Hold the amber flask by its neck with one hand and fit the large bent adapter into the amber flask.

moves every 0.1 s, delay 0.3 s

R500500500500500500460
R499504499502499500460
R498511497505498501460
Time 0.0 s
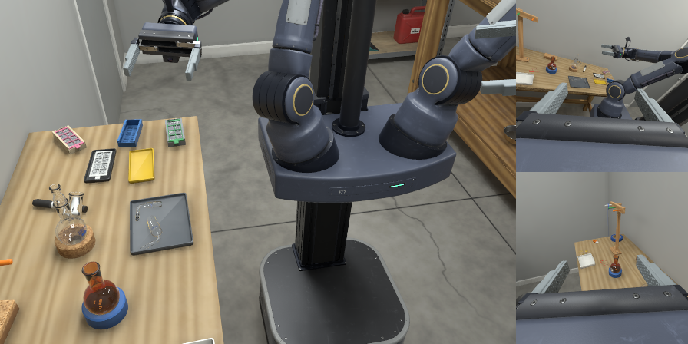C539 R446601448489524404401495510110e524558517 L581580415405518525518467592110e647557477

R497519495508497501500
R496526493511496501460 L499499501
R495532491514495502460
R494536490516494502470
R494538490517493502500
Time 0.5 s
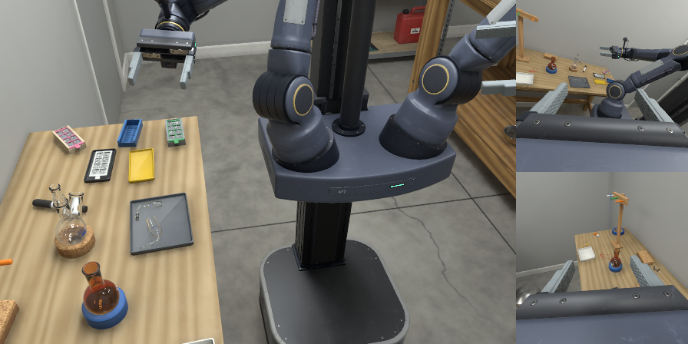C539 R445609446492534406400493506076e519556515 L581580415405518525518467592110e647557477

R494539490517493502500
R494539491517494503500
R494537491517494503500
R494537492517494502500
R493538491517494502500
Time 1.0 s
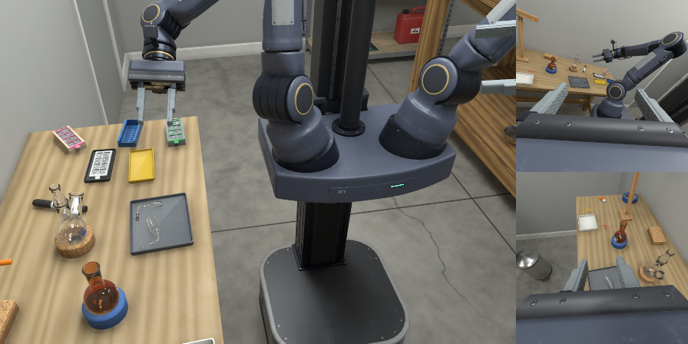C539 R442627441501558418401490492046e507551506 L581580415405518525518467592110e646556477

R493537492517494503500
R494536492517493503500
R494536493517494502500
R493536492517494502500
R493536492516494503500
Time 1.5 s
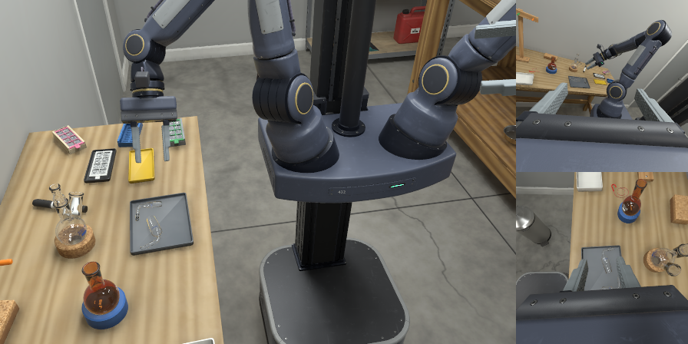C539 R439647436506580441403490478046e493548490 L581580415405518525518467592110e646556477

R493536493517494503500
R494534495516494503500
R496532497515494502500
R498526500512495502500
R498519501509497502500
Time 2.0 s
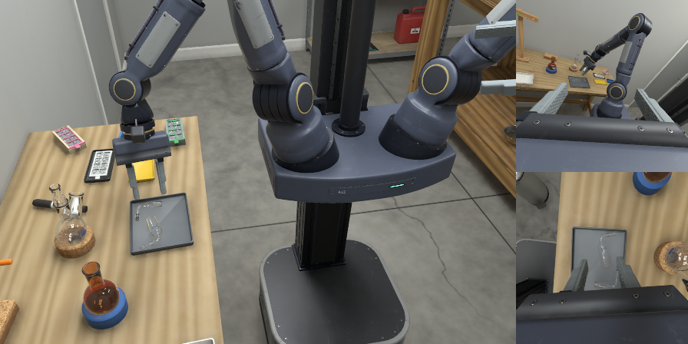C539 R435666432508595469407496464046e480551471 L581580415405518525518467592110e646556477

R500510502
R500503502
R500499502500500500500
R500499501
hold
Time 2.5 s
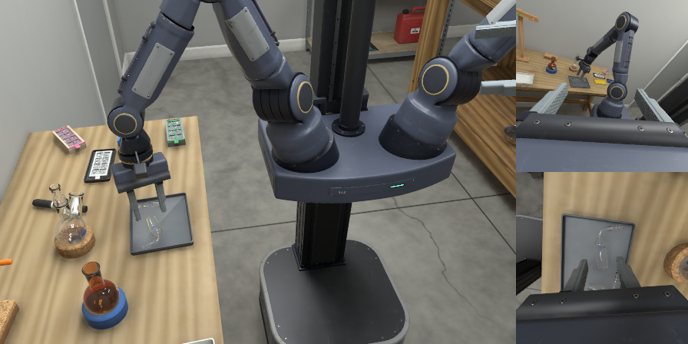C539 R434677431507599485409500458046e473556458 L581580415405518525518467592110e646556477

hold
R501499501
R501499502
hold
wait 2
R501504501
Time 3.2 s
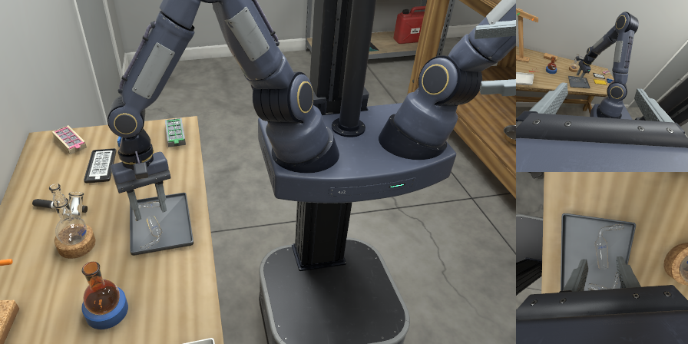C539 R434677431507599485409500458046e473556458 L581580415405518525518467592110e646556477

R500511501500499500500
R500517500
R500518499
R501516500
R501512500
R501507501
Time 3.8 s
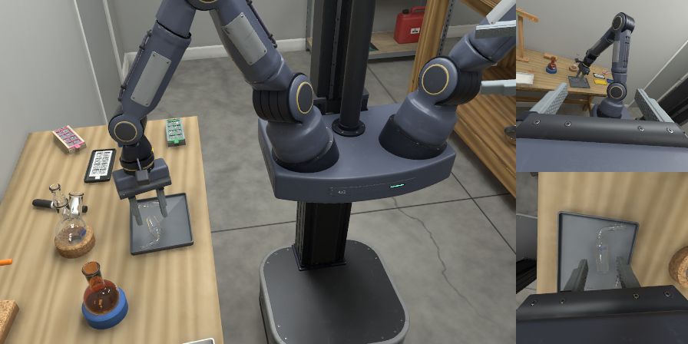C539 R434683431507599486410500457046e470559453 L581580415405518525518467592110e646556477

hold
hold
R500498501500500500460
R500499501500500500460
R500499500500500500460
R500499501500500500461
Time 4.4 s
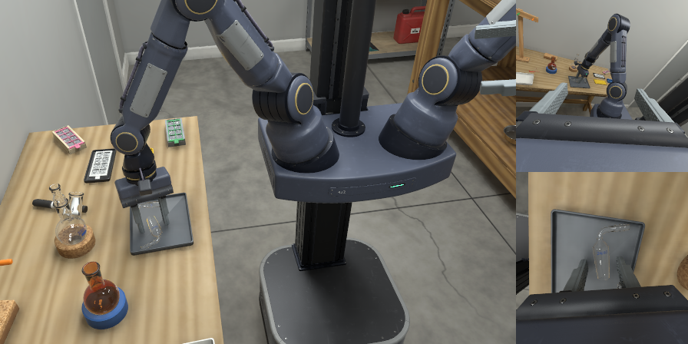C539 R434687431507599485410500457046e467561451 L581580415405518525518467592110e646556477

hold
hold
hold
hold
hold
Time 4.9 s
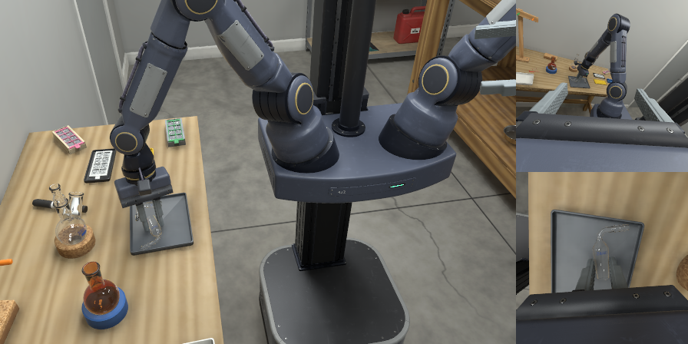C539 R434687431507599486410500457021e468561451 L581580415405518525518467592110e646556477

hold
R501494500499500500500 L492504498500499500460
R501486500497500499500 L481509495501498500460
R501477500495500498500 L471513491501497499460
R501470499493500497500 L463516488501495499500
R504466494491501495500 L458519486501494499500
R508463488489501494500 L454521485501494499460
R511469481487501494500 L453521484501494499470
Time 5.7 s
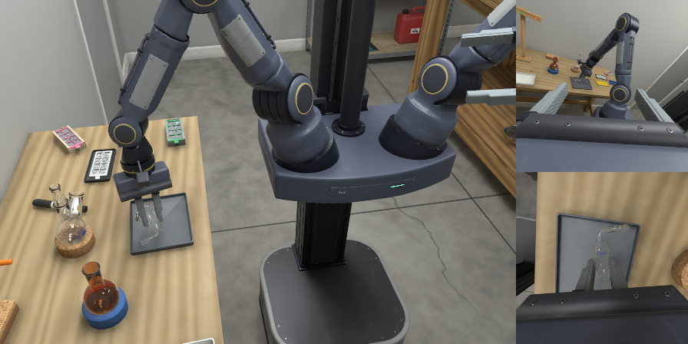C539 R435680430509598481410500457022e471557457 L572584411404519523515465593108e646557472

R514476476486501493500 L452522484502493498500
R516481473486501493500 L451523483502493498500
R515483473487501494500 L453522483501493499500
R516483473486501493500 L452522483501493499500
R517483473486501493500 L451522483502493499500
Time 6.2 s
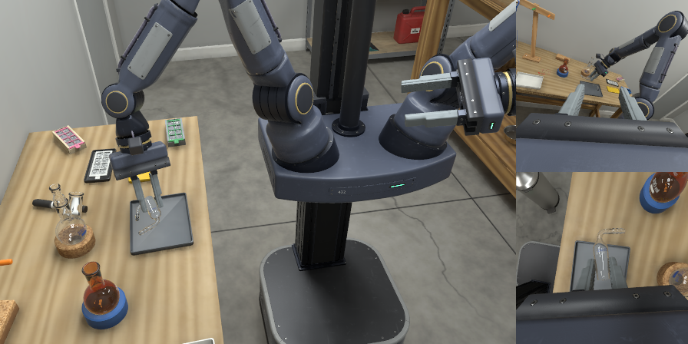C539 R440664421518590460409500459022e476553466 L547596403403520513505462592056e642561457

R516483474486501493500 L452522483502494499500
R516482474486501494500 L453522483501494499500
R516482474486501494500 L453521483501493499500
R516482474486501494500 L453521483502493499500
R516482474486501493500 L452522483502493498500
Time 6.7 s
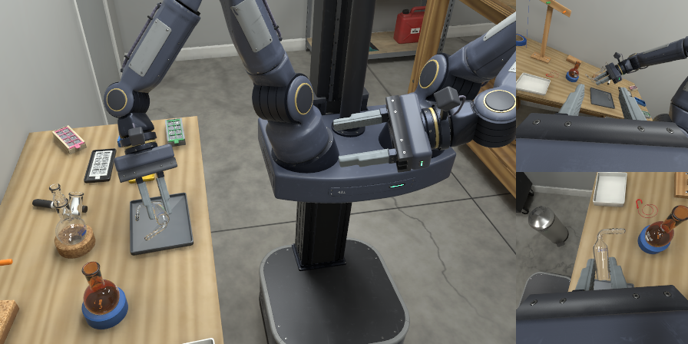C539 R448656406527574439408501461022e477553467 L520608394403522504495459591056e630568440

R516482474486501493500 L453522483501494498500
R516482474487501494500 L452521484501494499500
R515482475487501494500 L453521484501494500500
R514484479488501494500 L455518487501495500500
R511487484490501495500 L457514490
